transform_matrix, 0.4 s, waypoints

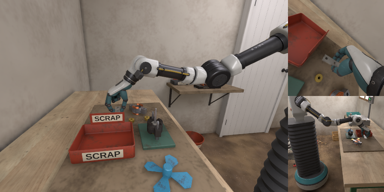R 576 -572 66, -1 1 -100, 92 -39 -1, 19, tips 14 31 124, 24 64 125, 6 65 124, -10 43 56, -22 42 51. Base. Camera 759 -69 307, -51 -80 -31, -85 53 2
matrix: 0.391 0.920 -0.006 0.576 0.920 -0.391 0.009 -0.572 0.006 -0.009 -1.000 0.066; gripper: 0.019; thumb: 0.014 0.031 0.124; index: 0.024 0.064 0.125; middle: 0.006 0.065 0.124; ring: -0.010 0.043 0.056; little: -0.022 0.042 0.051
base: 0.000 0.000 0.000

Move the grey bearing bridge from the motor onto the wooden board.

matrix: 0.391 0.920 -0.001 0.577 0.920 -0.391 -0.001 -0.575 -0.001 -0.001 -1.000 0.035; gripper: 0.004; thumb: 0.016 0.048 0.119; index: 0.023 0.056 0.122; middle: 0.006 0.057 0.121; little: -0.021 0.041 0.051
